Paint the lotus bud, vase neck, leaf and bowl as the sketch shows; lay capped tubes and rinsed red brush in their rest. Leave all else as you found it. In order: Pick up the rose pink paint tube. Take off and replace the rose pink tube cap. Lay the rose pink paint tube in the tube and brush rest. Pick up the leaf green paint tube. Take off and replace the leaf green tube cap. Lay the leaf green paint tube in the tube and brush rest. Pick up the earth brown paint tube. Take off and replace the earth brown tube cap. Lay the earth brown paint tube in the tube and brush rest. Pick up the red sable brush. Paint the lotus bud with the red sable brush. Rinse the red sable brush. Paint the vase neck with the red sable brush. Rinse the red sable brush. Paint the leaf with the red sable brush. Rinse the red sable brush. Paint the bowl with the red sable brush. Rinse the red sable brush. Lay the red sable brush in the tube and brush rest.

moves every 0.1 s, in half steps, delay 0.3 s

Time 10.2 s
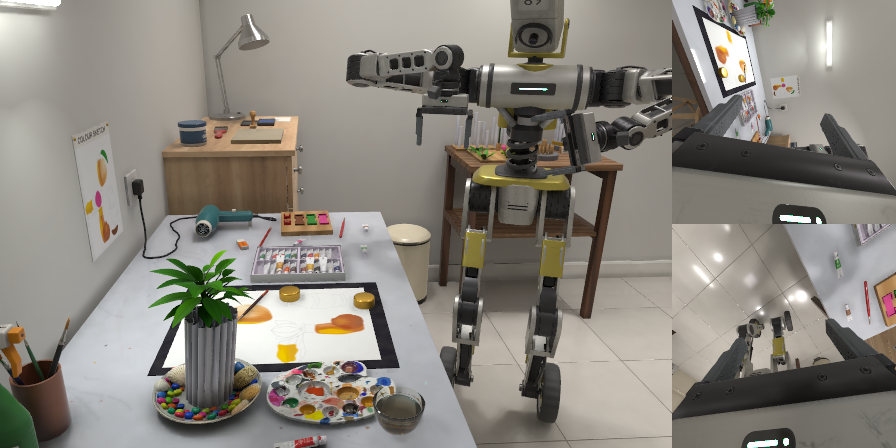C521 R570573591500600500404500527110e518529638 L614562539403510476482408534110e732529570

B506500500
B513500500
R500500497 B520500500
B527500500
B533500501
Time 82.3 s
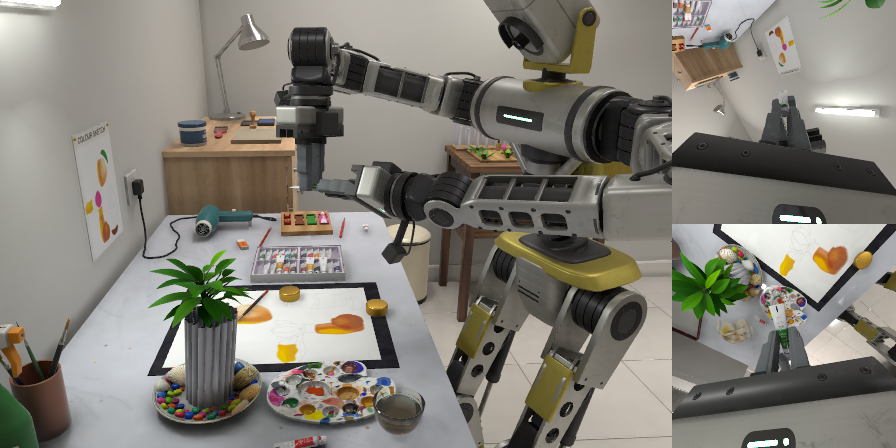C521 R491564459499599486563511577014e504523536 L496562455420509560445446436011e598545380

R497502503502502501504 L501500496496500502500
R497502503503502500500 L503500497465504526500e497476500
R499500502504500498500 L503500497432508550500
R499500502504500498500 L500500497417508561500
R500500500504500498500 L500500497415508564500
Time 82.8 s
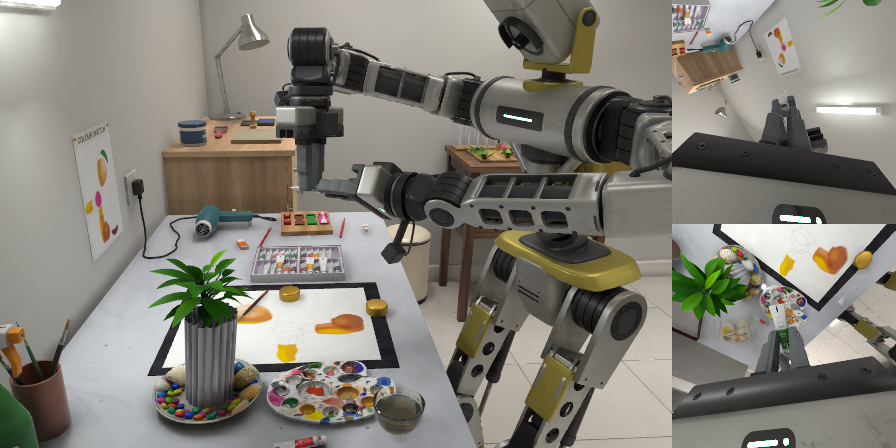C521 R491564459499599487563510577014e504523535 L496562455420509560450434444011e597542380

R502500501505500497500 L501500498415510564500
R503500500505500497500 L501498498415510564500
R500500500504500498500 L500500497413510566500
R500502500504498498500 L500500497413510566500e489470509
R500502500505498497500 L498500499415510564500
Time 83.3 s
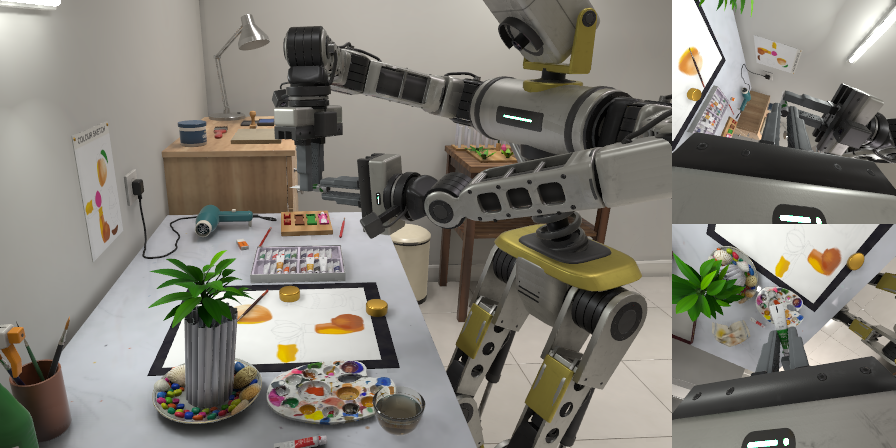C521 R491564459502600491564505577013e505522533 L497562454420509560503402519011e595532382

L500500500419508560500
R502500501501500498500 L500500500449504538500e495480506
R502500501 L500500500483502514511
L500500500
hold
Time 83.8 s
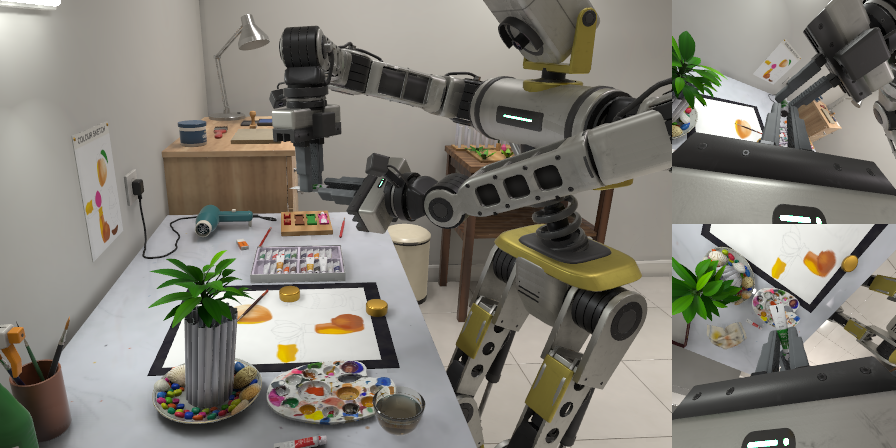C521 R491564459504600494563502578013e506522531 L496562454420509559549451573011e593525384

hold
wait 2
R481502513
R464506530500502500500
R459516546501512498500
R460526560501524498500
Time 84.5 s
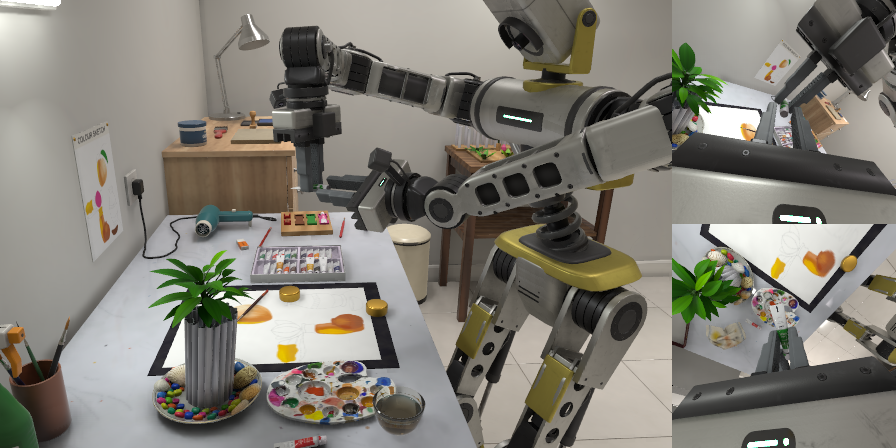C521 R491564459504600494563502578013e506523531 L496562454420509560549453573022e593525384

R463540581500540497500
R466552599501554496500
R470558610502562494500
R473558613502566494500e502524606
R477556614502568494500e514516608
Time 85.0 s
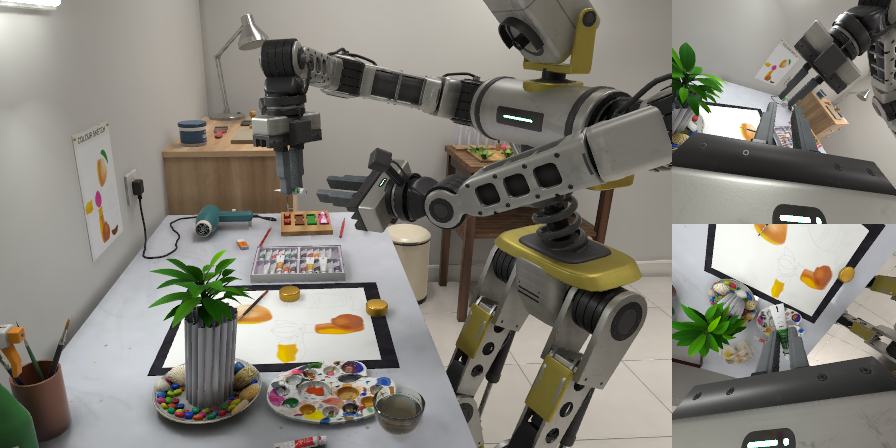C521 R480572476505600494580500561013e501528550 L496562454420509560549453573022e593525384

R480556617502570494500e519522599
R482554618504572493500e527522596
R483552616505572494500e532520587
R487550617505572494500
R488548620505572494500
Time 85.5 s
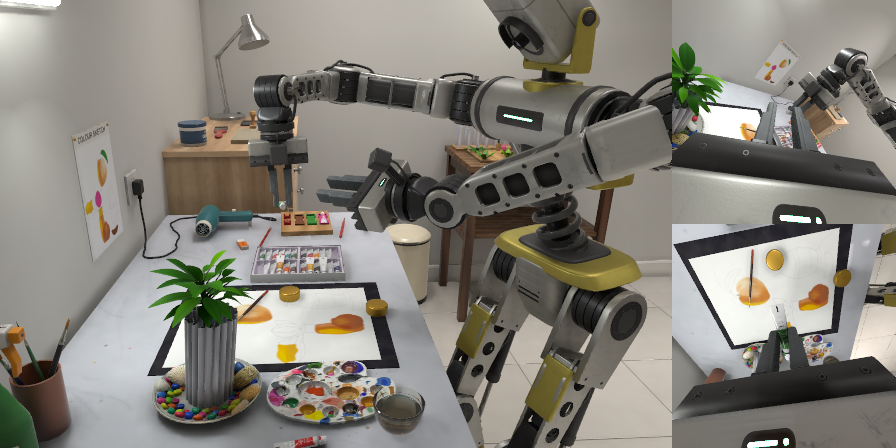C521 R473588508506600492600494500013e505534578 L496562454420509560549453573022e593525384

R489546622507574495500
R492548621507576495500
R495544621505576497500
R496542622507576495500
R498540624507576495500
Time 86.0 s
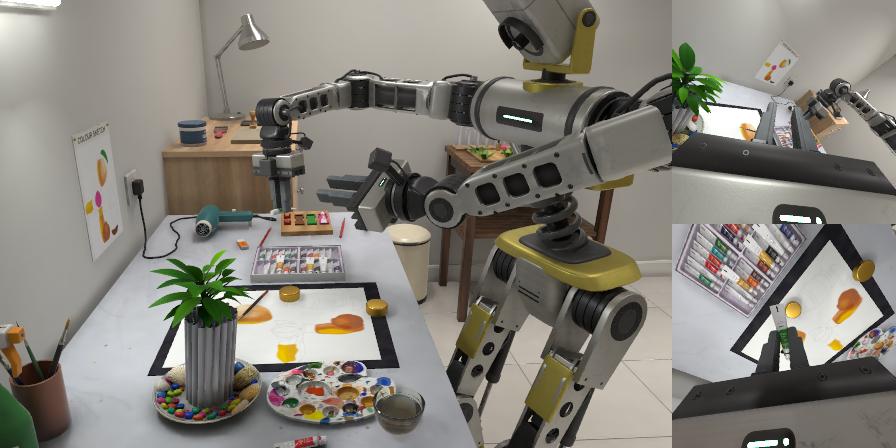C521 R470601541506600493575491434013e517540599 L496562454420509560549453573022e593525384

R499538625508578496500
R502536625508578499500
R504534626508578499500
R507532629508580499500
R510530628508580499500
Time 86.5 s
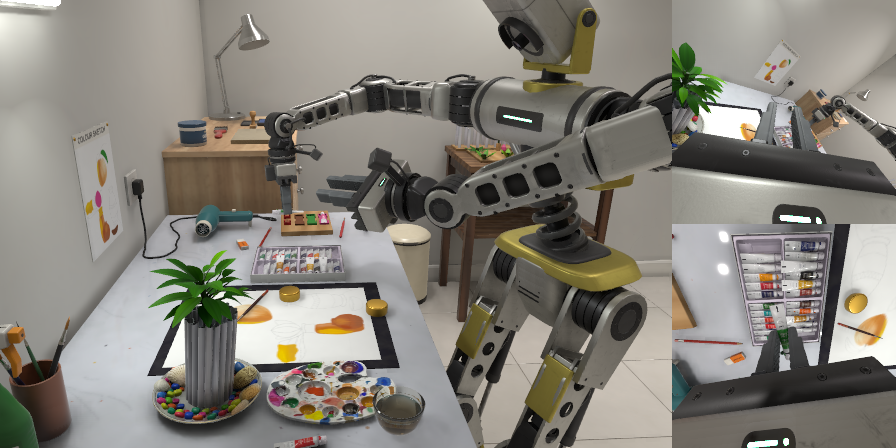C521 R469613576505600495509494401013e530542612 L496562454420509560549453573022e593525384

R514526627510580501500
R517524626509580502500
R518522628509580505500
R521518627509580505500
R525516623510578506500
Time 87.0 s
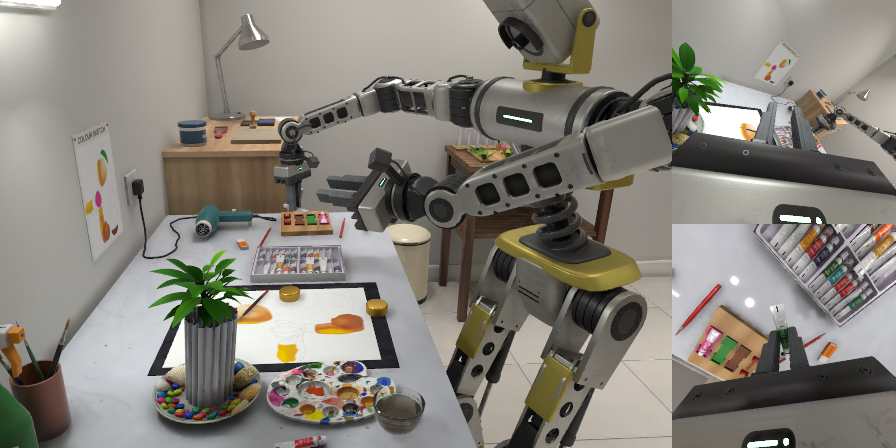C521 R472621612503600500437502422013e539543617 L496562454420509560549453573022e593525384

R527518611510570506500
R520520582508550506500
R513520550506530505500
R508514522503514503500
hold
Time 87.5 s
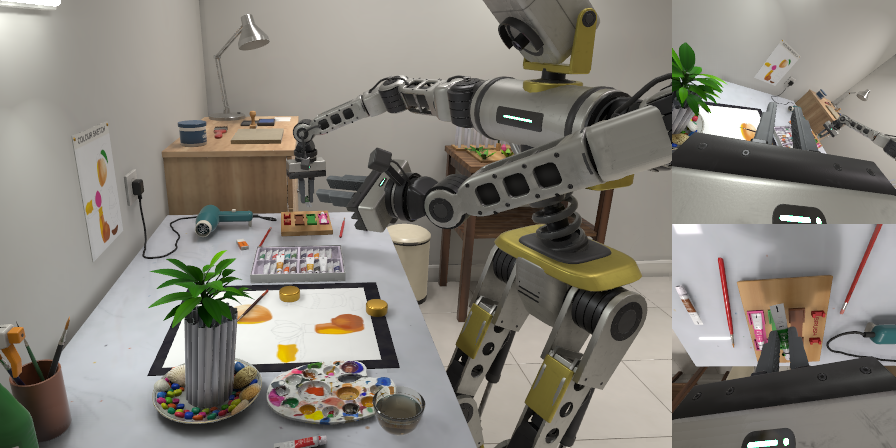C521 R478627645500600507401501483013e541543618 L496562454420509560549453573022e593525384

hold
hold
hold
hold
R500502497
hold
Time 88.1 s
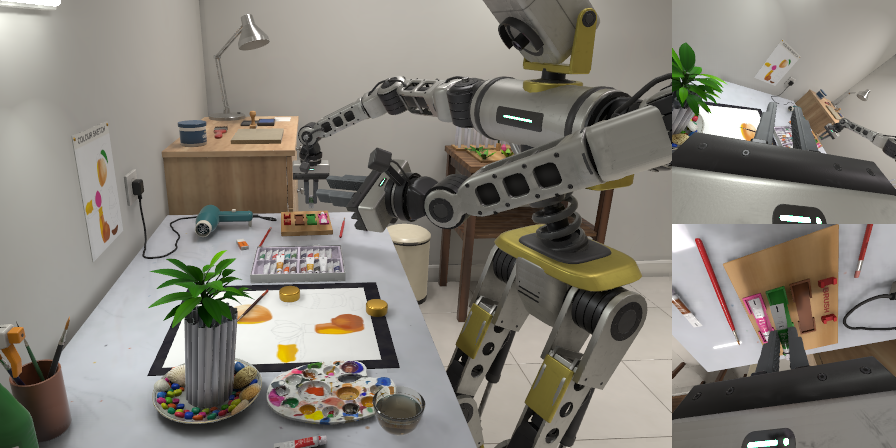C521 R480629649499600509400499493013e540544618 L496562454420509560549453573022e593525384

R498500499
hold
hold
R502522501500498500500
R502544501500496497500
R500550503501496498500
